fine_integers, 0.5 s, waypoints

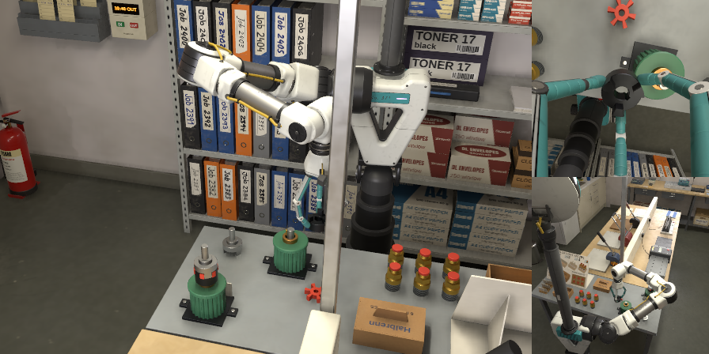R 421 -164 152, 0 1 -100, -44 -90 -1, 46, tips 0 -27 198, 27 16 199, -25 15 199. Base. Camera 1693 -118 1077, -84 -12 -53, -14 99 0
42086,-16408,15249,-30535,7055,-27,4592,0,-2745,19827,2667,1600,19938,-2533,1519,19905,0,0,0

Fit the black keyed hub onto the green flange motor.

42261,-23355,14758,-31391,-1561,72,3107,0,-177,18979,-976,-667,18433,967,-279,18505,-8,15,0
